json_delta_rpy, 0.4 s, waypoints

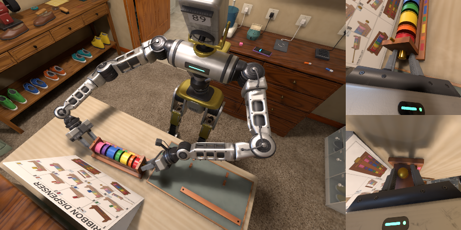R 548 -335 45, 14 72 -68, -95 -9 -29, 38. L 517 -42 50, 48 -67 -57, -80 -7 -60, 32. Base. Camera 688 178 799, -53 -27 -81, -47 88 1

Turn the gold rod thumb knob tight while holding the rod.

{"right": {"position": {"x": -0.9, "y": -0.2, "z": 0.9}, "rotation": {"roll": 1.3, "pitch": -12.1, "yaw": -0.1}}, "left": {"position": {"x": 4.5, "y": 0.1, "z": 0.0}, "rotation": {"roll": -1.3, "pitch": 17.3, "yaw": 0.3}}, "base": {"forward": 0.1, "left": -0.1, "turn_left": 0.0}}
